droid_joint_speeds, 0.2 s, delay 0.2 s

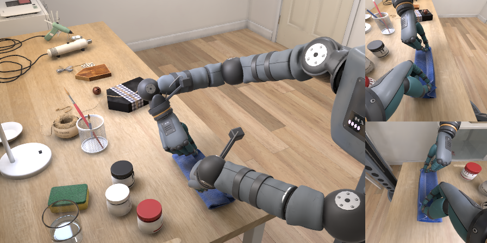R joints 31 61 -26 68 98 -107 -60, 312 -363 799, -56 2 -83, 32 93 -19, 0, tips 16 39 123, 16 56 124, 6 45 63, -10 43 56, -22 42 51. L joints 73 -10 -96 59 111 -55 -5, 318 -213 799, -56 2 -83, -25 95 19, 0, tips 15 -39 124, 16 -54 124, 7 -45 63, -10 -43 56, -22 -41 51. Torso joints 665. Camera 704 303 1457, -38 -72 -58, -88 47 0

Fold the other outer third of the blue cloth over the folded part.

[0.27, -0.27, -0.19, -0.57, -0.21, -0.09, -0.21, 1.00, 0.000, 0.000, 0.000, 0.000, 0.000, 0.000, 0.000, 0.000, 0.000, 0.000, 0.000, 0.000, 0.000, 0.000, 0.000, -0.20, -0.42, 0.15, -1.08, 0.18, -0.42, -0.58, 1.00, 0.000, 0.000, 0.000, 0.000, 0.000, 0.000, 0.000, 0.000, 0.000, 0.000, 0.000, 0.000, 0.000, 0.000, 0.000, 0.002]
